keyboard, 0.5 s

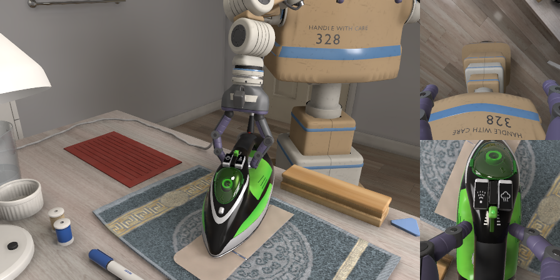R 61 322 619, -8 97 -24, -95 0 30, 45, tips 0 -31 146, 0 31 146. L 396 30 925, 0 100 0, -100 0 -9, 126, tips 0 75 146, 0 -74 147. Camera 1184, 0 41 91, 100 0 0

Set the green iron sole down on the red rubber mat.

R> f7 x13 thumb 0 6 0 index 0 -7 0
